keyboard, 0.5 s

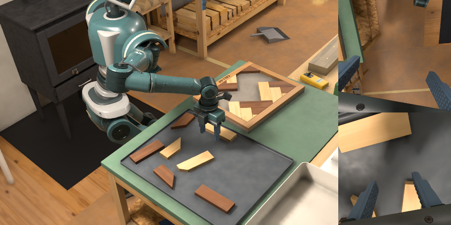R 59 1053 1180, 0 100 0, 72 0 -69, 56. L 52 825 1820, 0 100 0, -48 0 88, 110. Base. Camera 1125, -5 62 78, 100 9 0

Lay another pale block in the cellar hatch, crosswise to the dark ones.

R> a41 f14 s68 e14
